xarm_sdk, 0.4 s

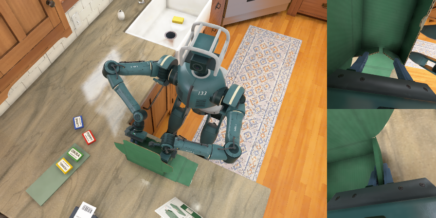R 501 -157 27, 62 8 -78, 12 -99 0, 12. L 463 55 76, 0 -1 -100, -100 -8 0, 72. Base. Camera 916 343 1402, -45 -30 -84, -53 85 -2
right.set_servo_cartesian([501.3, -156.5, 27.1, -179.8, -38.7, 6.8])
right.set_gripper_position(92)
left.set_servo_cartesian([463.3, 55.0, 76.3, 179.8, -0.5, -85.5])
left.set_gripper_position(557)
base.move(0.0, 0.0, 0.0)

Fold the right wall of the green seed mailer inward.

right.set_servo_cartesian([505.0, -159.5, 19.5, -180.3, -39.5, 6.8])
right.set_gripper_position(91)
left.set_servo_cartesian([464.1, 57.0, 87.1, 179.6, 0.1, -73.8])
left.set_gripper_position(558)
